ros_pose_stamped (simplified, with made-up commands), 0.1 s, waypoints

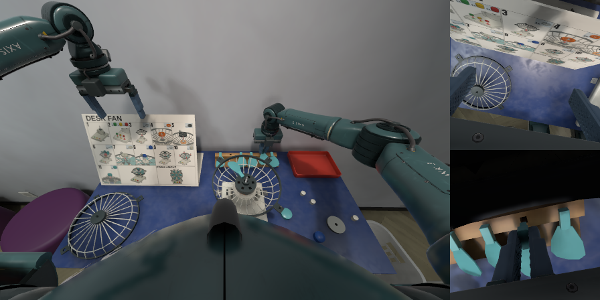R 575 -179 864, 2 1 -100, 1 -100 -1, 11. L 490 309 1126, -1 1 -100, -1 -100 -1, 110. Base. Head 0 48. Camera 108 0 1388, 67 0 -74, 0 -100 0
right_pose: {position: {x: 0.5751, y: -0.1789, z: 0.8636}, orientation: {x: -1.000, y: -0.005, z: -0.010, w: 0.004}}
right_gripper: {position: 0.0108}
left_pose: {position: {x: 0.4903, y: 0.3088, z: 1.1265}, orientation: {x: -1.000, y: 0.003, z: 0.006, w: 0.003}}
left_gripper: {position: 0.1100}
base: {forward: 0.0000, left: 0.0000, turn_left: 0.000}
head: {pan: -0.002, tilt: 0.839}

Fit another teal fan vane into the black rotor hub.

right_pose: {position: {x: 0.5704, y: -0.1768, z: 0.9033}, orientation: {x: -1.000, y: -0.005, z: -0.009, w: 0.004}}
right_gripper: {position: 0.0000}
left_pose: {position: {x: 0.4904, y: 0.3089, z: 1.1269}, orientation: {x: -1.000, y: -0.001, z: 0.000, w: 0.000}}
base: {forward: -0.0001, left: 0.0001, turn_left: 0.000}
head: {pan: -0.013, tilt: 0.834}
